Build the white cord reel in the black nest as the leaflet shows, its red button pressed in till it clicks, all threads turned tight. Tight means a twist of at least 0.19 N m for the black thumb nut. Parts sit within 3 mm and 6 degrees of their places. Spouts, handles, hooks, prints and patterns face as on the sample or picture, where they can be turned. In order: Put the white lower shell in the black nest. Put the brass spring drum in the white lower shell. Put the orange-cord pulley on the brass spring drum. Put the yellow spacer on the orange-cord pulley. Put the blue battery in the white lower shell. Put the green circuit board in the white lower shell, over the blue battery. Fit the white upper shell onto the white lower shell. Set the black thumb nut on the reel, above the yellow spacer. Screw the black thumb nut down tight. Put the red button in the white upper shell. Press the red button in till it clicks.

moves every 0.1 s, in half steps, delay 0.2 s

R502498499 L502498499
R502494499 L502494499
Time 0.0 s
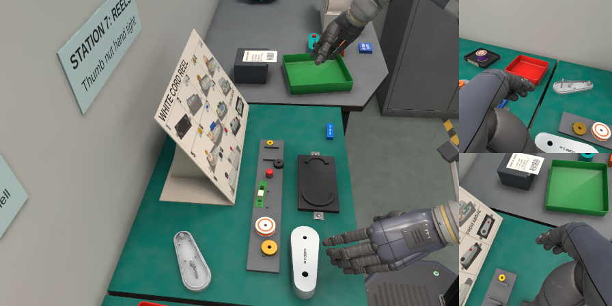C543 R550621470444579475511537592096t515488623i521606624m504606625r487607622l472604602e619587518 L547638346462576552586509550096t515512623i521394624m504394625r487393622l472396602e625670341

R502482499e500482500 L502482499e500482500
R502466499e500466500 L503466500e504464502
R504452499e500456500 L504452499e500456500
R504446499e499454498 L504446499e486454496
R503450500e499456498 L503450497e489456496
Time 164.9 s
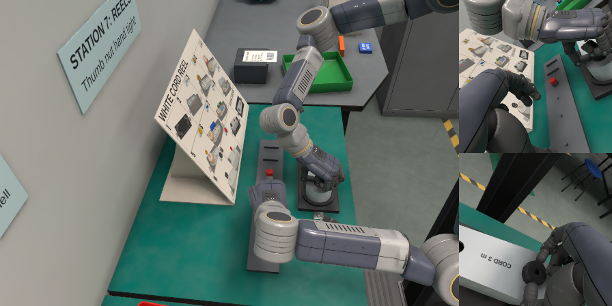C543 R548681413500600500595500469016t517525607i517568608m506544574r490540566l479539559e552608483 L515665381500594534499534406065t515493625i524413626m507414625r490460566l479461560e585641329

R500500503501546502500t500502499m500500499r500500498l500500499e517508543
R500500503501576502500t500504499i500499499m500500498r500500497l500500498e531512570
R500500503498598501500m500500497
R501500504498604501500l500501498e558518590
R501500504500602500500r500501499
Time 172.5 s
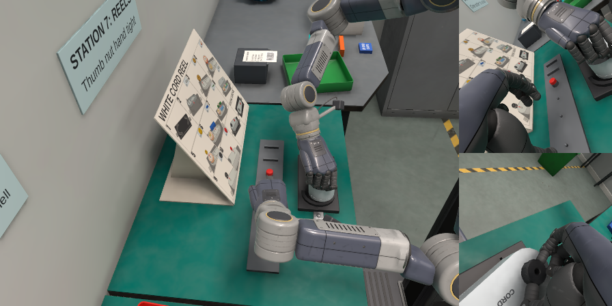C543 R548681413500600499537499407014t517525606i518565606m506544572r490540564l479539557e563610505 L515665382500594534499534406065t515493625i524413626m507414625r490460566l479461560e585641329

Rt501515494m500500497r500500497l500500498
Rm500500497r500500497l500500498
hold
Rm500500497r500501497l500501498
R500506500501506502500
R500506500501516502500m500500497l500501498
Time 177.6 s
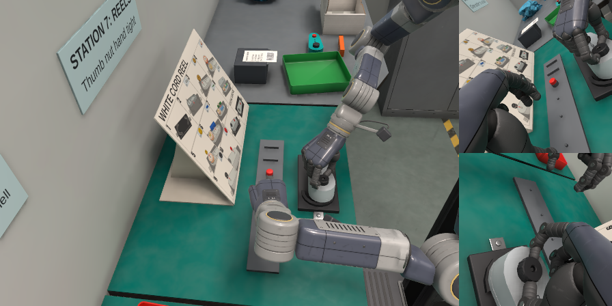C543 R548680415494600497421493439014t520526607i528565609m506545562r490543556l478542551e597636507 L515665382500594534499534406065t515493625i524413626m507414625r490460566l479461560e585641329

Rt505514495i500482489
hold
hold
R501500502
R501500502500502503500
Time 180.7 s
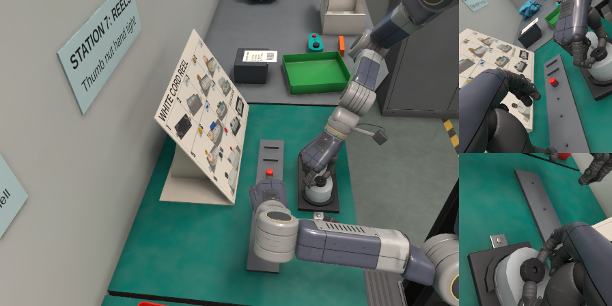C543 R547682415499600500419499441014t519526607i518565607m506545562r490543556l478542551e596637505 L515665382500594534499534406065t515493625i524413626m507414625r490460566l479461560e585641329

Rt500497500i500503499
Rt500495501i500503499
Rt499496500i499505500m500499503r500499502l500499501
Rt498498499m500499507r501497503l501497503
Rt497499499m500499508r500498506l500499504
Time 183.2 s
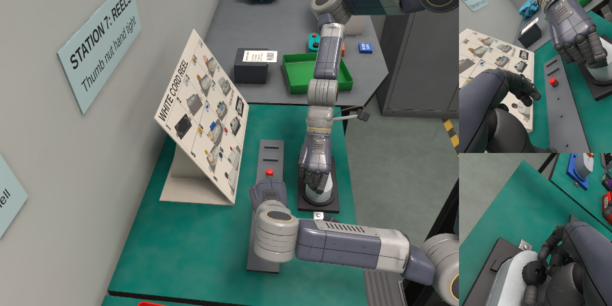C543 R548682413500600500480500402021t517521606i517572608m506543574r490540566l479539559e567607512 L515665382500594534499534406065t515493625i524413626m507414625r490460566l479461560e585641329

hold
Rt500504500i500495500
Rt499497500i500495500
Rt499498500i500499500
Rt500505498i501495497m500500499r500500499l500500499
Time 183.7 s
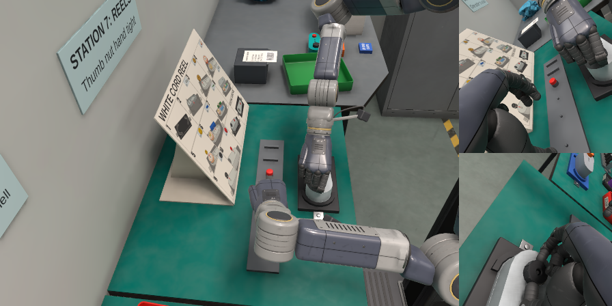C543 R548682413500600500481500402015t517525606i517567608m506543574r490540566l479539559e567607512 L515665382500594534499534406065t515493625i524413626m507414625r490460566l479461560e585641329

Rt501512496i502489494m500500497r500500497l500500497
Rt502515495i503486493
Rm500500497r500500497
Rt502516495i503484493m500500497r500500497l501501498
Rt501516494m500500497l501501498
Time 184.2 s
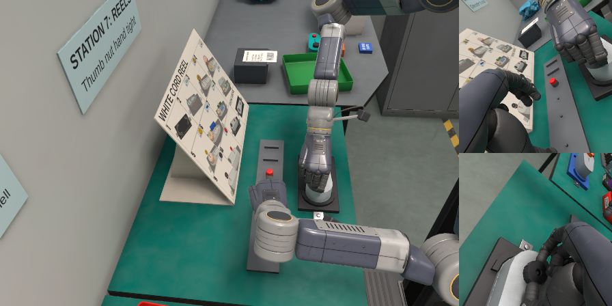C543 R548682413500600500481500402014t517526606i518566607m506543572r490540563l479540557e567607512 L515665382500594534499534406065t515493625i524413626m507414625r490460566l479461560e585641329

Rm500500497r500500497l501501498
R503500500i502483491m500500497l500500498
R503500500500504500500m500500497r500501497l500500498
R501502502500512500500
R501502502500522500500m500500497r500501498l500501498
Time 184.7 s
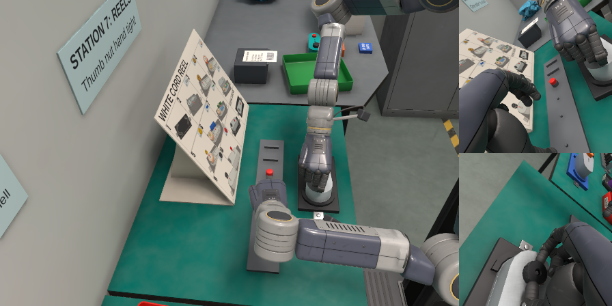C543 R548681413500600500481500402013t517526607i518566608m506544567r490540559l479541554e567607512 L515665382500594534499534406065t515493625i524413626m507414625r490460566l479461560e585641329

R503504503500530500500
R503504503500534500500
R503504503502536499500i503483491m500502499r499501499
R501504502503530500500
R501502502501522502500
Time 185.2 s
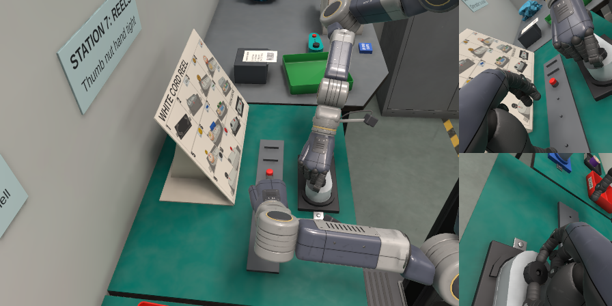C543 R548681413500600499458499409013t515527607i517566608m506544563r490541557l478541551e574616513 L515665382500594534499534406065t515493625i524413626m507414625r490460566l479461560e585641329

R501502502500514500500
hold
hold
hold
R501504502501514502500t506515493i503484492r500501499
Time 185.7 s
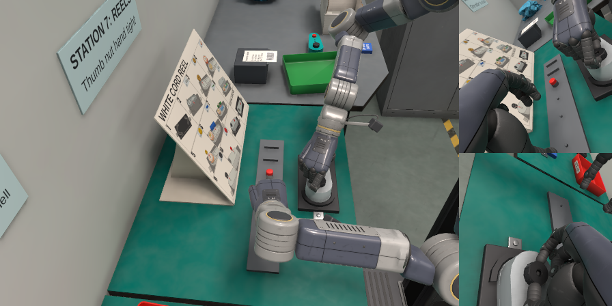C543 R548681413500600500446500416014t514527607i517566608m506546563r490542556l478541551e581623512 L515665382500594534499534406065t515493625i524413626m507414625r490460566l479461560e585641329

R503504503500528500500
R503502503500538500500
R503502503502542499500
R503502503500536500500
R504502502500526500500
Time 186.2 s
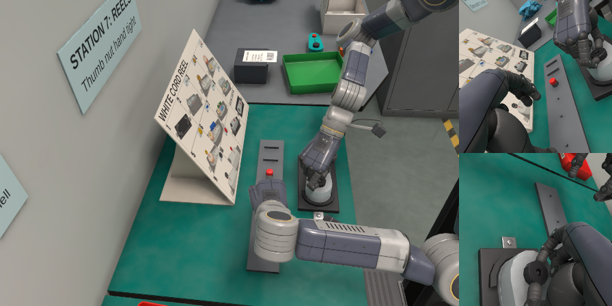C543 R548681414500600500433500426014t514527606i517566608m506546563r490543556l478542551e587630509 L515665382500594534499534406065t515493625i524413626m507414625r490460566l479461560e585641329

hold
hold
R501502502501508502500
R503502503501514502500
R503502503500516500500t508515494
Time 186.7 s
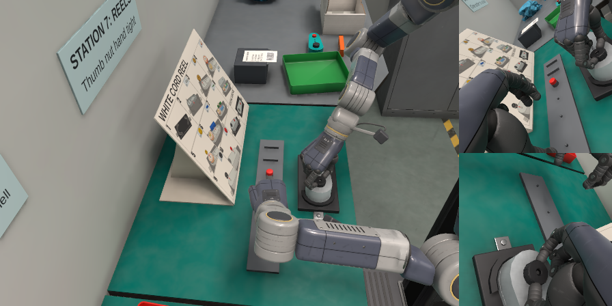C543 R548682414500600500421500439014t513527606i517566608m506546563r490543556l478542551e593636505 L515665382500594534499534406065t515493625i524413626m507414625r490460566l479461560e585641329

R501502502500518500500
R503502503500516500500
R503502503500512500500
hold
hold
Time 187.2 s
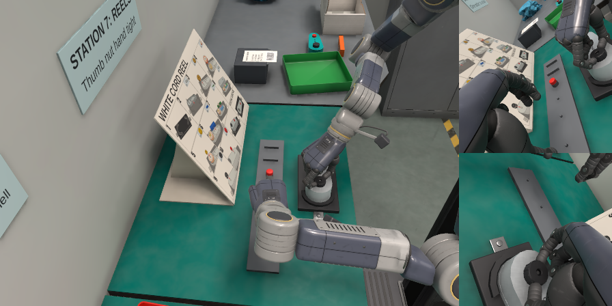C543 R548682414500600500414500449014t513527606i517566608m506546563r490543556l478542551e596639502 L515665382500594534499534406065t515493625i524413626m507414625r490460566l479461560e585641329

R503502503500498500500t507512495i502488494
R503500503500492500500t503504499i501495499
R501500502500490500500t500499500i500501500
R501500502500492500500t499498500i500502500
Rt499496500i499503500
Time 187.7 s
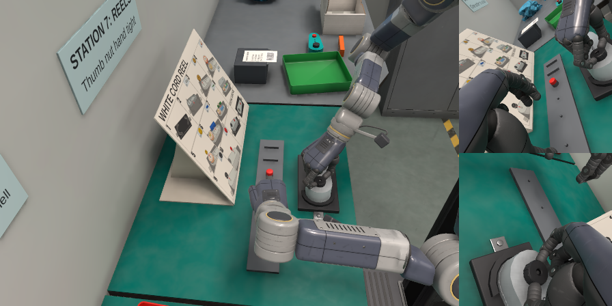C543 R548681414500600500415500447014t514527607i518566608m506546563r490543556l478542551e596639502 L515665382500594534499534406065t515493625i524413626m507414625r490460566l479461560e585641329

Rt499495500i499504500
R503500500500500500500
Rt502499500i500503500m500499505r500499502l501498502
Rt504500500m500499506r500498506l501498506
Rt504501500m500500506r500499504
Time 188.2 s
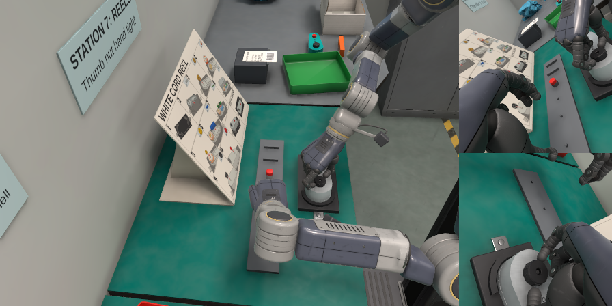C543 R548682414500600500417500444022t512521607i517571608m506545563r490543556l478541551e595638503 L515665382500594534499534406065t515493625i524413626m507414625r490460566l479461560e585641329

Rm500500506r500499507l500499503
Rm500499505l500500502
Rt501500500m500499504l500500502
R500498500r500500502
Rl500500502
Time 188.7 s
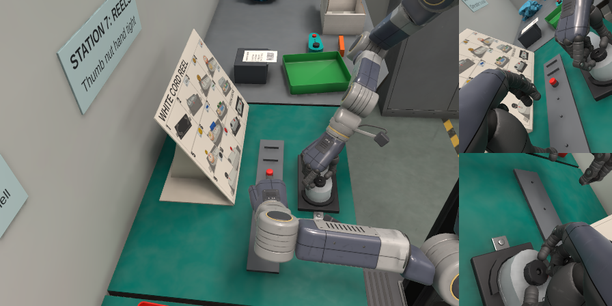C543 R548682414500600500417500444022t516522607i517573608m506544572r490540564l478539557e595638503 L515665382500594534499534406065t515493625i524413626m507414625r490460566l479461560e585641329

hold
hold
R503496500l501500500
R501492502
R500482503
R494474505t500503500i500496500e485490504
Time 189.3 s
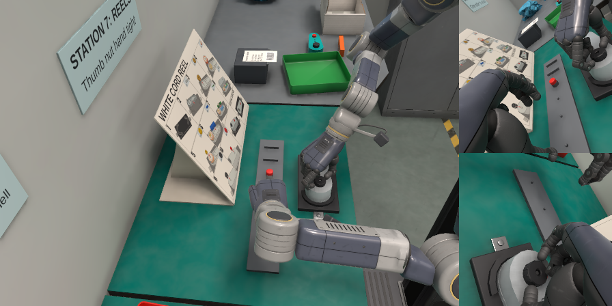C543 R548681414500600500417500444021t517522607i517573608m506544574r490540566l478539560e595638503 L515665382500594534499534406065t515493625i524413626m507414625r490460566l479461560e585641329

R480470514t500504499i500495498r500500499
R465470523t500503500i500497500r500500501
R450474533t501504499i501495498m500500499r500500499
R435480543t501500500i500500501m500500501r500500501
R424490549t500502499i500497499m500500499r500500499
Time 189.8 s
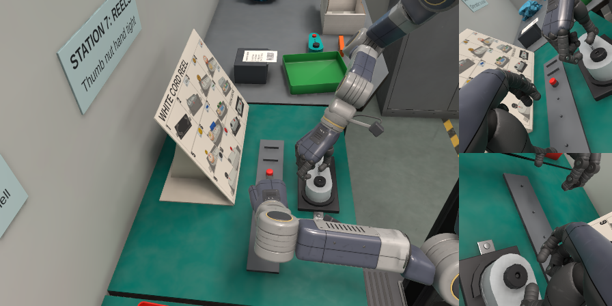C543 R544676416500600500417500444017t517525606i517569607m506544574r490540566l479539559e591635505 L515665382500594534499534406065t515493625i524413626m507414625r490460566l479461560e585641329

R421500552t500498501i500502501m500500501r500500501
R430512547i500502500r499500500
R444520538r500500501
R460528527r500500499e489488506
R476532517r501500500
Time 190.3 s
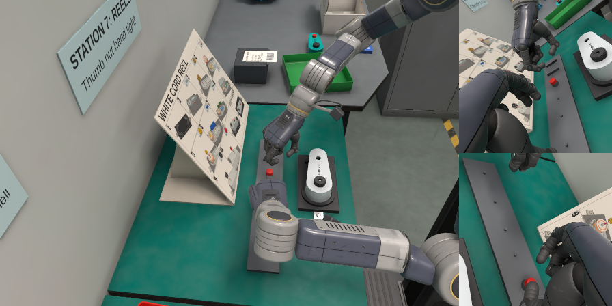C543 R523674429500600500417500444015t517525606i517568607m506544574r490540566l479539559e586628511 L515665382500594534499534406065t515493625i524413626m507414625r490460566l479461560e585641329

R489532509
R498528501
R502520499
R503512500r499500500
R503506500
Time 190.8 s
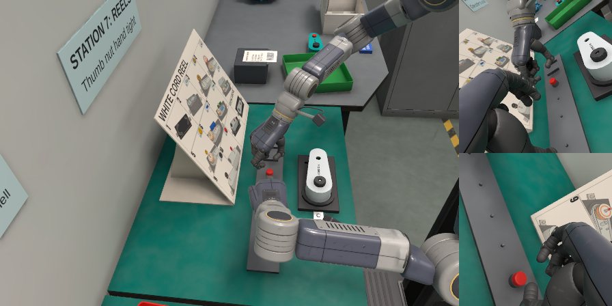C543 R516681433500600500417500444016t517525607i517569607m506544574r491540566l479539559e586627511 L515665382500594534499534406065t515493625i524413626m507414625r490460566l479461560e585641329

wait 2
R503498500
hold
R503504500
R503512500
R503520500
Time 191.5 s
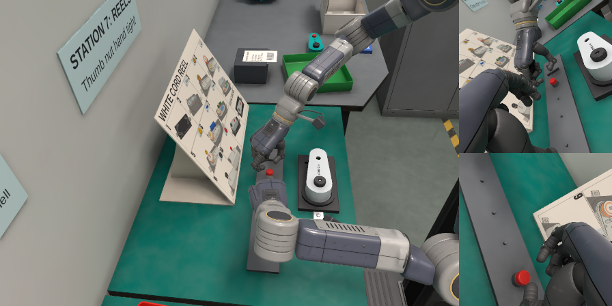C543 R516684433500600500417500444016t517525607i517569607m506544574r490540566l479539559e586628510 L515665382500594534499534406065t515493625i524413626m507414625r490460566l479461560e585641329

R503526500
R503524500
R501518502
R501510502
R503504500
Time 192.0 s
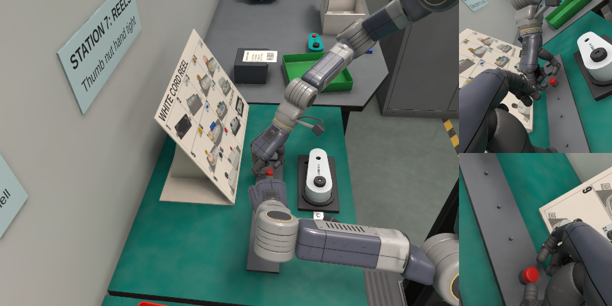C543 R517689433500600500417500444016t517525607i517569607m506544574r490540566l479539559e587630509 L515665382500594534499534406065t515493625i524413626m507414625r490460566l479461560e585641329

hold
R503500500
Rt500505499i500496500
Ri500495500
hold
Rt500502500i500495500
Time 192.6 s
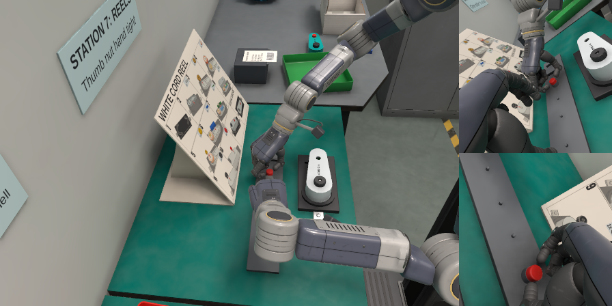C543 R517691433500600500417500444016t517525607i517569607m506544574r490540566l479539559e588631509 L515665382500594534499534406065t515493625i524413626m507414625r490460566l479461560e585641329

Ri501495500
Rt500502500i501495500
Ri500498500
Rt500501499i500499499m500500499r500500499
Rt500501499i500498499m500500497r500500497l500500498
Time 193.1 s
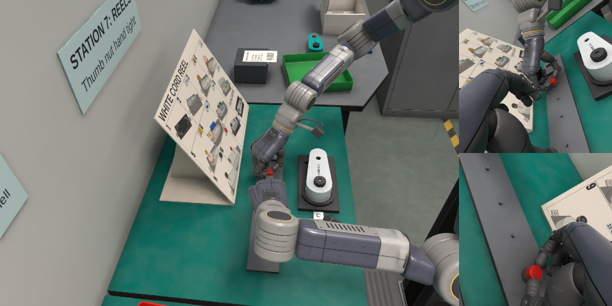C543 R517691433500600500417500444007t517530606i518561608m506544574r490540566l479539559e588631509 L515665382500594534499534406065t515493625i524413626m507414625r490460566l479461560e585641329

Rt501503499i501496498
Rm500500497r500500497l501500497
Rm500500497r500500497
Rt500502499m500500497l501501498
Rm500500497r500501498l500501498
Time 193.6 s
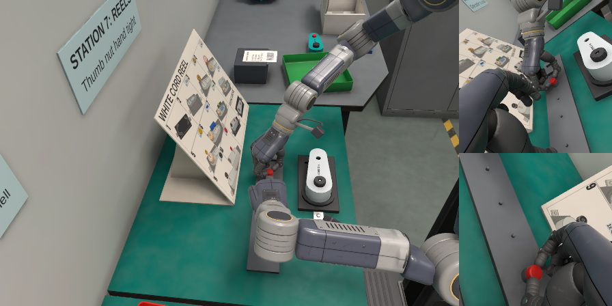C543 R517691433500600500417500444006t518531606i518561608m506544571r490540563l479539557e588631509 L515665382500594534499534406065t515493625i524413626m507414625r490460566l479461560e585641329

hold
R503496500
R503490500m500500499r500501498l500500499
R501482502
R503472500
